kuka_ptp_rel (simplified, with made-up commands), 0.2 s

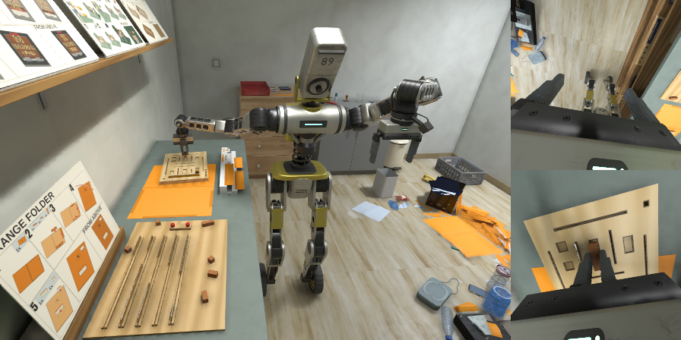R joints -62 20 100 63 -132 92 73, -298 -628 904, -17 -2 -99, -11 99 0, 15. L joints 131 30 -110 81 -56 97 -133, 464 155 1226, 0 0 -100, 0 -100 0, 110. Torso joints 465. Base. Camera 1208 -337 1603, -87 7 -48, 8 100 2

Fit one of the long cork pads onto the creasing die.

R: PTP_REL {A1 0.01, A2 0.10, A3 -0.07, A4 -0.32, A5 0.00, A6 -0.19, A7 -0.12}
R: GRIP(0.0)
